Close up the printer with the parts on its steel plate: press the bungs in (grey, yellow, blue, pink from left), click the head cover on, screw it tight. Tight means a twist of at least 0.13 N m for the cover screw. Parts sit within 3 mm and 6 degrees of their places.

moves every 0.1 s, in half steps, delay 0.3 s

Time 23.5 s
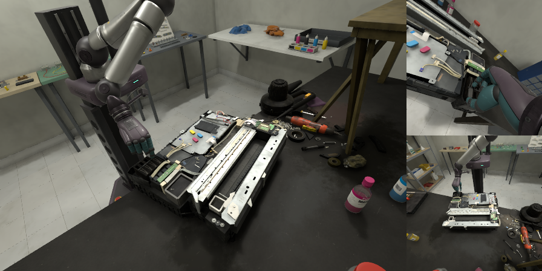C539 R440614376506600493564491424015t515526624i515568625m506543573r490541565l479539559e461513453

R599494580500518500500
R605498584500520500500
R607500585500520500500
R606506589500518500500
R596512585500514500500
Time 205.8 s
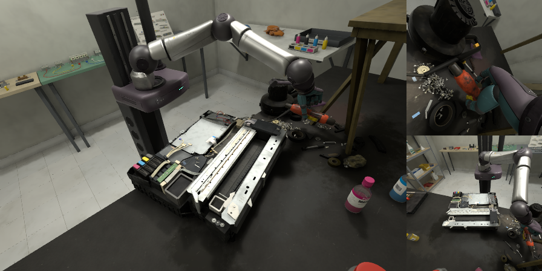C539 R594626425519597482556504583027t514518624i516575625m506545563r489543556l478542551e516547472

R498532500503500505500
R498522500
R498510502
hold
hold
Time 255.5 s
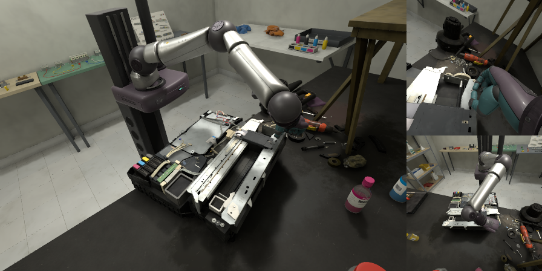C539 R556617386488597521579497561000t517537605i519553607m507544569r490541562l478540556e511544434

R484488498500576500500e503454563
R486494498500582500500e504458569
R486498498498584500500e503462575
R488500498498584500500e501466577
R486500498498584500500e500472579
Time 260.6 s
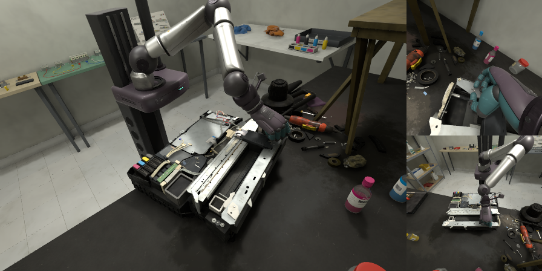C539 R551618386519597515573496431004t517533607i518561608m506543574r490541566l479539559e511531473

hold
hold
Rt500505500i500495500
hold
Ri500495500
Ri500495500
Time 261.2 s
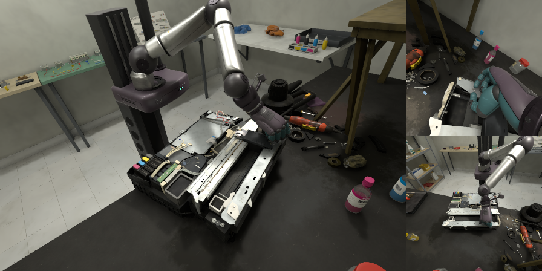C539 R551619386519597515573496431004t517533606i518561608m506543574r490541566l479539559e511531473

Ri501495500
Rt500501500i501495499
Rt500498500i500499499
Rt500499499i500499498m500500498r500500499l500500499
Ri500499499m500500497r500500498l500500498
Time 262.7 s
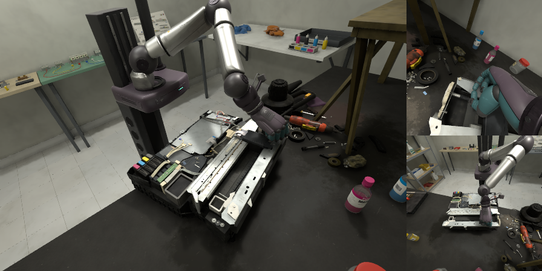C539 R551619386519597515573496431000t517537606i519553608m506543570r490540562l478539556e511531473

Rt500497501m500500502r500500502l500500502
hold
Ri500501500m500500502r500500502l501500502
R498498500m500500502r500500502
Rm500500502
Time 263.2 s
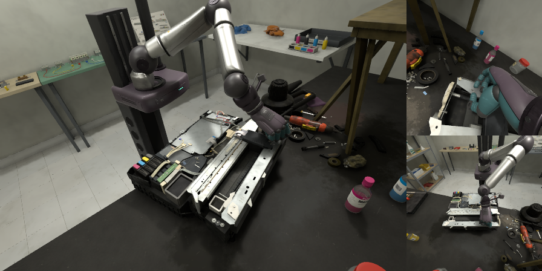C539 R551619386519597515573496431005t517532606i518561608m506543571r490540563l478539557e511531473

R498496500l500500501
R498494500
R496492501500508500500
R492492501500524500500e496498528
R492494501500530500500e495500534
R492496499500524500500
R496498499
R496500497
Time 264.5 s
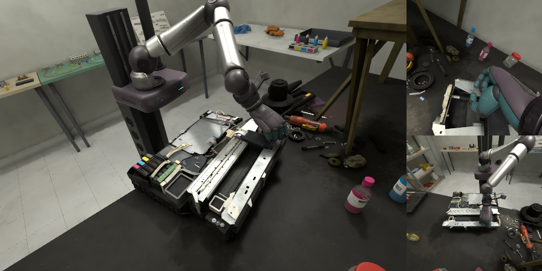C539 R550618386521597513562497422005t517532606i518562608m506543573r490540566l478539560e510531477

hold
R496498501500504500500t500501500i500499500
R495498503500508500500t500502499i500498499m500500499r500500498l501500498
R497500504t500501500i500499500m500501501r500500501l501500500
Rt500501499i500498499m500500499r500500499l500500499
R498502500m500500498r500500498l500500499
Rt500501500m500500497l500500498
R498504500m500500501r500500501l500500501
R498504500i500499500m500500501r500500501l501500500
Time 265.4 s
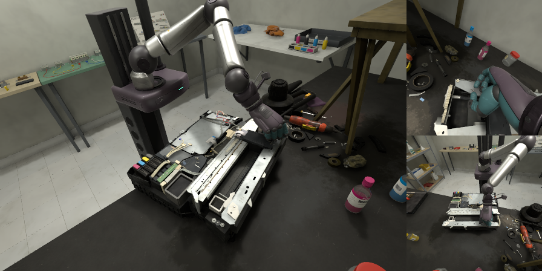C539 R550619387521597512560497420003t517534606i518561607m506543573r490540566l479539559e510530479

Rm500500499r500500499l500500499
Rr500501498
Rt500501500i500499500r500501498l500501498
Rt500500501i500500501m500500502r500500502l500500502
Ri500501501r500499504
Rl501499503
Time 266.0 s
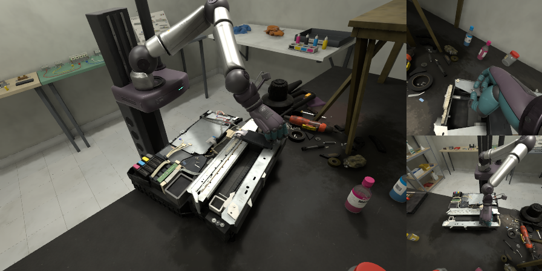C539 R550619386521597511560496420001t517535606i518559607m506543570r490541563l478540556e510531478

Rt500504500i500495500m500500502
Ri500495500
Rt500504500i500495500r500501500
Ri501495500
hold
Rt500500499i500498499
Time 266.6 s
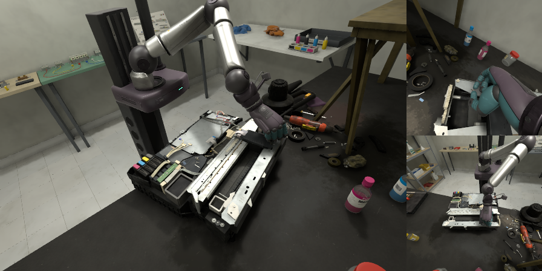C539 R550619386521597511559496420000t517537607i519556608m506543573r490540566l479539560e510531479

Ri500499498m500501498r500500498l500501498
Rt501501498m500500497
Rt501503499i501498499r500500497l500500498
Rm500500498l500500498
hold
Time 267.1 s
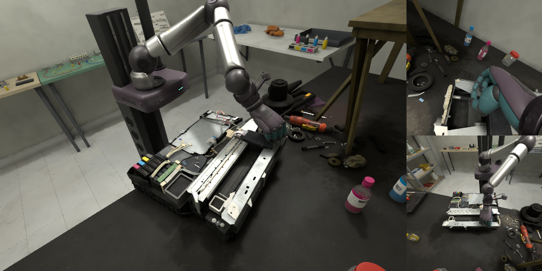C539 R550619386521597511559496420000t517538606i519554608m506544573r490540565l479539559e510531479

hold
R496500501
hold
R496498501
R498498500
R498496500
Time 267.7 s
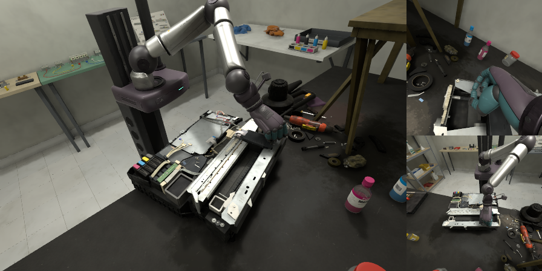C539 R550619386521597512560497420000t518538607i520554609m507544570r490541563l479540556e510531478

R498494500
R498490498
R498488498
R500488498
R500490498
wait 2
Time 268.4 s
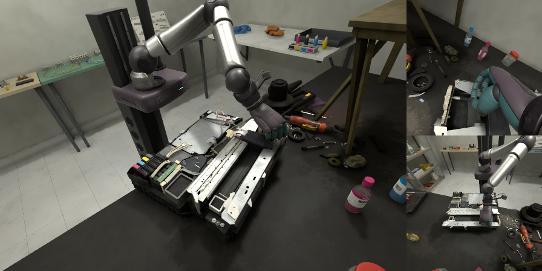C539 R550618386521597512559497420000t518538607i519554609m507544570r490540562l479540556e509530478

hold
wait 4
R498490500493500507500
R498480500487502518500
R496472497477502529500e491508545
R493470493472504538500e496524556
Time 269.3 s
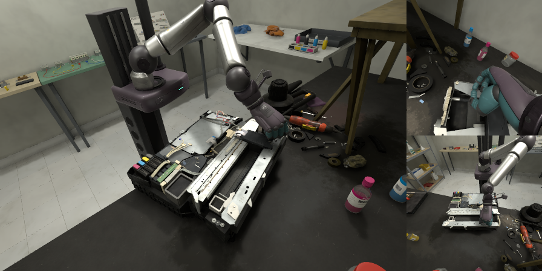C539 R551617386521597512560497420000t518538607i519554609m507544570r490540562l479540556e509529478

R488472486465506547500e502554565
R485472482462508553500e510586568
R483474477459508557500e515614565
R481476477459508559500e516634555
R481480477459510561500
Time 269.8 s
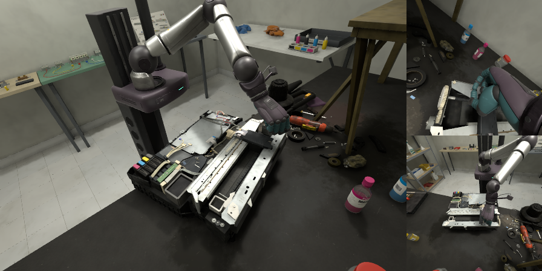C539 R549613385503600499559497419000t518538607i519554609m507544570r490540562l479540556e508532486

R483486479459512561500
R485494482459514561500
R487502482461514561500t500501499i500497498m500500499r500501499
R487508482462516563500
R489510482465516561500e501624464
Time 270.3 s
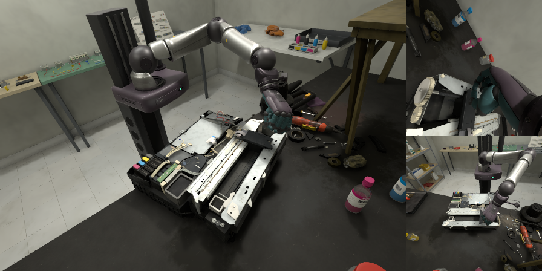C539 R545609380465590474555497417000t518538607i519554609m507544570r490540562l479540556e511555496

R490512486470514550500e497602467
R491512491478510537500e496576471
R491512493489506523500
R493512495
hold
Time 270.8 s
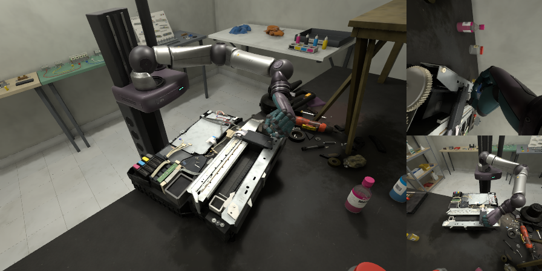C539 R542609376431561460548496412000t518538606i519554608m507544569r490541562l479540556e512579492

hold
hold
hold
hold
hold
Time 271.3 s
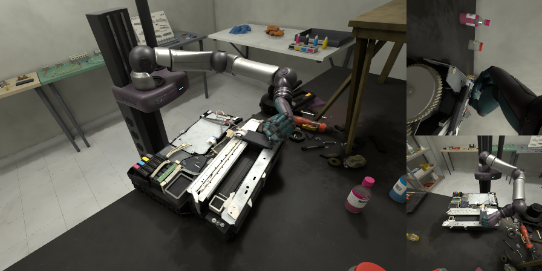C539 R541611375425551459546497411000t518538606i519554608m507544569r490541562l479540556e511585490

hold
R498502500
R498504500
R498506500
R498506500
R498506500
hold
R498504500
hold
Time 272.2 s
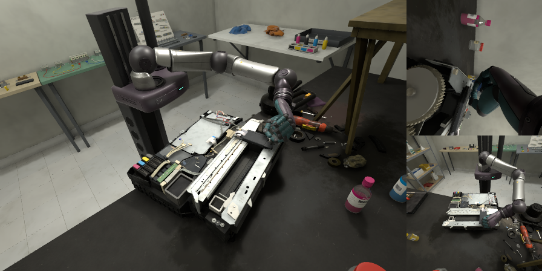C539 R541612375425551459546497411000t518538606i519554608m507544569r490541562l479540556e511586490

hold
R496500499t500502499
hold
hold
hold
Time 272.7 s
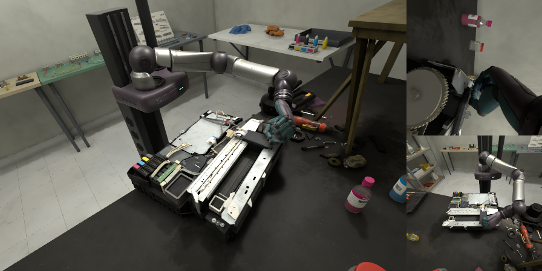C539 R541613375425551459546497411000t518538606i519554608m507544569r490541562l479540556e511586489

hold
hold
R496498499
R496496499
R496494499
hold
R496494499
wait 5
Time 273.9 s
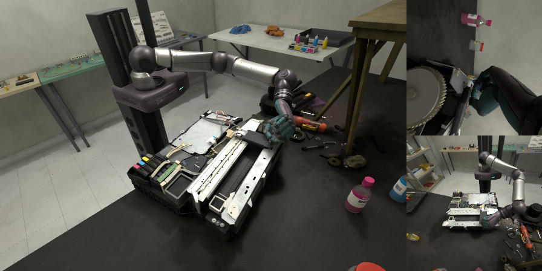C539 R541612374425551459546497411000t518538606i519554608m507544569r490541562l479540556e511585489

hold
hold
R496502499
hold
R496504499
R496506499
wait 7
R496500501
R496498501
R496496501
R496494501
R496492499
hold
hold
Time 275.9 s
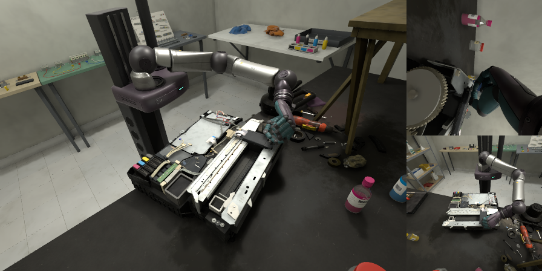C539 R541613374425552459546497411000t517538606i519554608m507544569r490541562l479540556e511585490

R498496500
hold
hold
hold
hold
R500496502
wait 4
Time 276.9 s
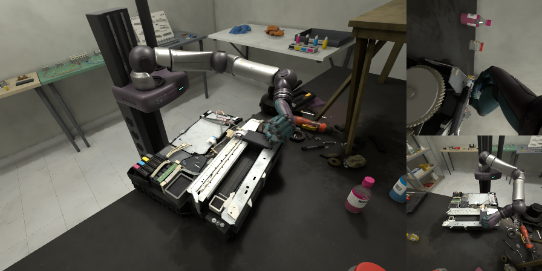C539 R541612374425551459546497411000t518539606i519553608m507544569r490541562l479540556e511585490

hold
hold
hold
Ri500499500
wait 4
R494500499
hold
hold
hold
R494484499500498498500
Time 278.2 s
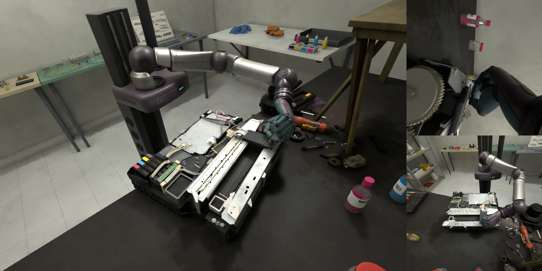C539 R541612375425552459546497411000t518539606i519552607m507544569r490541562l479540556e511585490

R494470501503494492500
R491464507511486479500e497452536
R486468510519476464500e495420550
R484476514529468454500e492382555
R480480515534464450500e489344545
R480484515538462449500e485304520
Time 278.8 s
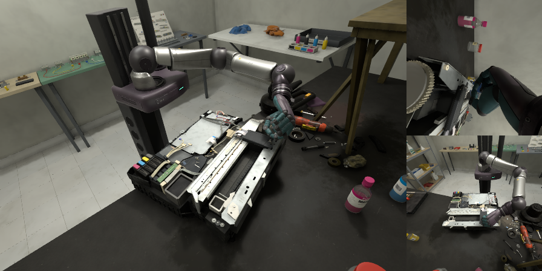C539 R541608375429557458549497413000t518539606i519552608m507544569r490541562l479540556e511582492

R478488515540462449500
R476500515542464452500e463248440
R472510514543464454500e449252397
R471518516547466456500e441284366
R474522514549466459500e447338357
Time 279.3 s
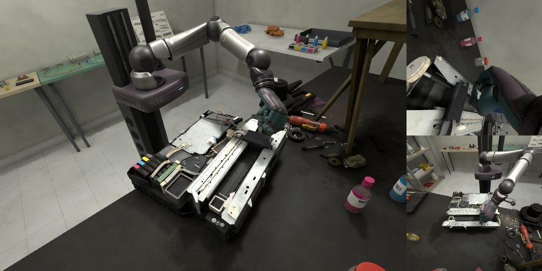C539 R539607378466587464570497428000t518539606i519552608m507544569r490541562l479540556e508542496

R478522513548466461500
R482524511544468464500
R487524508532476472500
R491526503
R496520501
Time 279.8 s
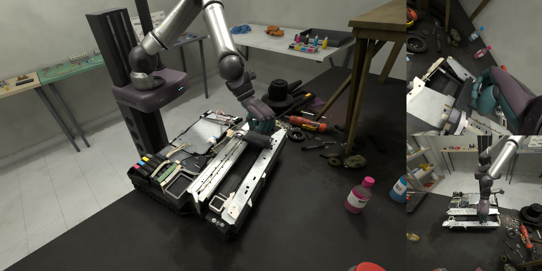C539 R535612382495599490583498444000t518539606i519552608m507544569r490541562l479540556e500512471

hold
R499506504
R503504509i500499500
R508504515
R513504522
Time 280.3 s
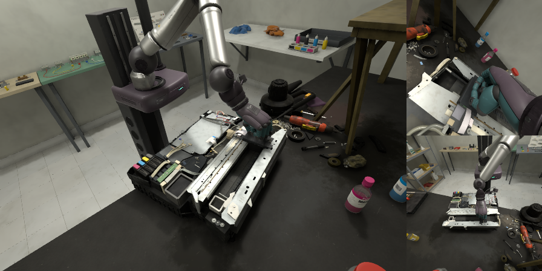C539 R535615383503600498586496449000t518539606i519552607m507544569r490541562l479540556e500512464

R518504529
R521504534
R525504538
R524504540
R525504538e499504532
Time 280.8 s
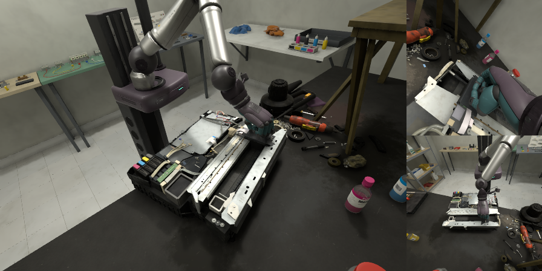C539 R537615386504600498586496449000t518539605i519552607m507544569r490541562l479540556e500511466

R525504538
R521504534
R519504533
R516504527
R513504522
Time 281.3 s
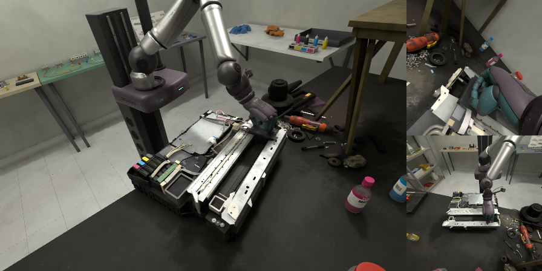C539 R542615393504600498586496449000t518539605i519552607m507544569r490541562l479540556e499511471

R511504518
R508504515
R506504513
R504504511
hold
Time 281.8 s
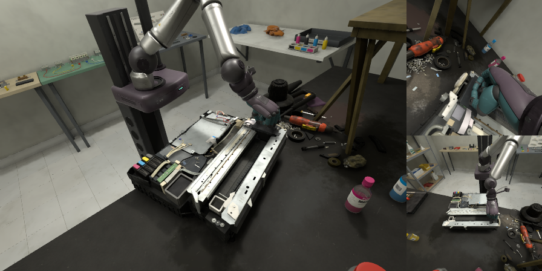C539 R546615397504600498586496449000t518539605i519551607m507544569r490541562l479540556e498510475

R501502506
R501492504500498502500
R503476505500494502500
R513452506497480504500
R525430508497466506500
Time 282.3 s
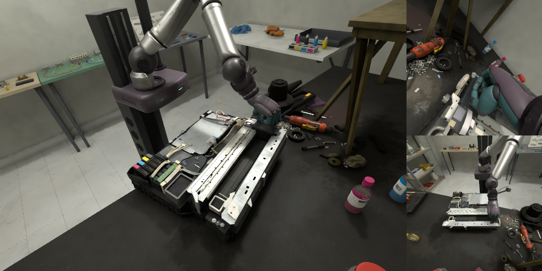C539 R546615398503600498586496449000t517539605i519551607m507544569r490541562l479540556e498510476

R531422511497458506500e477472492
R531426511497458508500
R521446509497468506500
hold
hold
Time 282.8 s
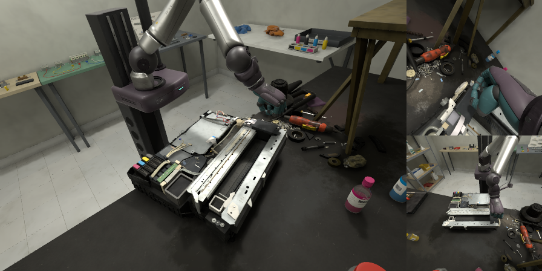C539 R550606400501600497593498464000t518539606i519552607m507544569r490541562l479540556e494506475

hold
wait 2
Rt500501501i500500502
Rt501495507i498510510
Rt500477517i496529518m500500502r500500501
Rt498459518i496544515r500500502l500500501
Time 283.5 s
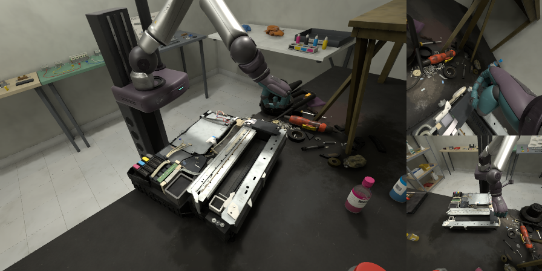C539 R553601401499600496597500474000t518539606i519552607m507544569r490541562l479540556e492504475

Rt497459511i498539506m500500505r500499503l500500502
Rt499472502r500499503
Rt499486497i501511497r500500502l500500502
Rt499493498i500506498r500500502
Rt499496499i500504499
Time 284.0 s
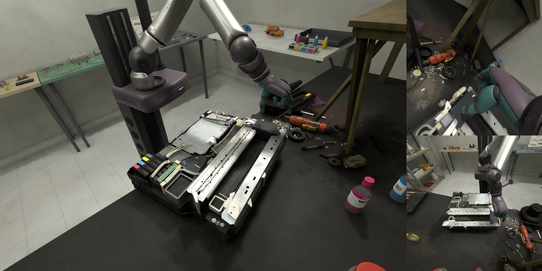C539 R553601401499600496597500474058t516498626i515598626m507543573r490541564l478539557e492504475

Rl501500501
hold
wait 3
R517496511498480500500t500506502i500488502
R537492524496458501500t500511502i500483502
R555490535493440503500i500484501
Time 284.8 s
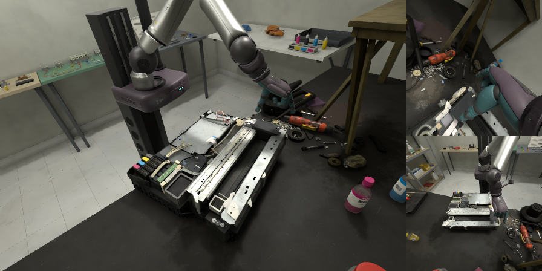C539 R553601401499600496597500474072t515488623i515606624m507544574r490540566l479539560e492504475

R564488542491430503500t500511500i500489500e519516479
R568488545490426500500t500509499i500496500e524522477
R570490547490424499500t500508499i500497500
R574498547490424499500t499500500i500496500
R575508550490424499500t500508500i501488499m500500498r500500498l500500498
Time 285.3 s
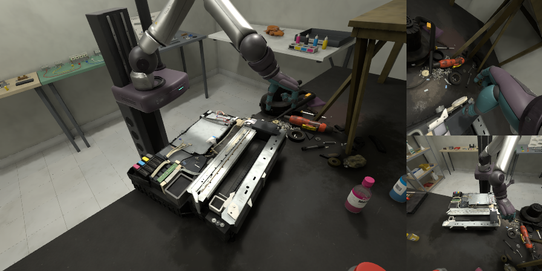C539 R561599406499600493600501504048t515501625i515586625m507544574r490540566l479539560e494505472

R581518555490424497500t500505500i500496500m500500499r500500499l500499500e541548472
R582530557490424497500t501515499i501490499m500500498r500500498l500500498e547560473
R586546557489426494500t500499500i499507500m500500501r500500501l500500501e551572471
R587562555491428495500e554584466
R578588546493442495500e554594464
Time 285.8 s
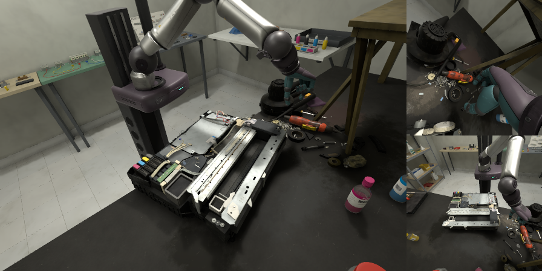C539 R576600415505599486585503552035t515511624i516578625m507544573r490540565l479539559e500511467

R566608534495458495500e552600465
R550618520499476496500e543598470
R535612511
R519580505
hold
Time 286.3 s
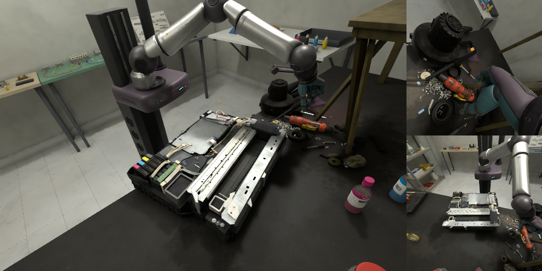C539 R592615424513598485558505581039t515510625i515584625m507544574r490540566l479539559e510526461

hold
hold
hold
hold
hold
